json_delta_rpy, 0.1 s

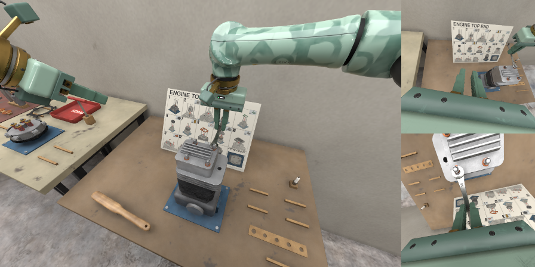R 536 -60 287, 1 -1 -100, 34 94 -1, 10. L 492 236 405, 59 -40 -70, -57 -82 0, 15. Base. Head 0 41. Camera 180 0 569, 75 0 -66, 0 -100 0

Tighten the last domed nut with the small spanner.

{"right": {"position": {"x": 1.7, "y": -0.1, "z": 0.4}, "grip": 0.00}}
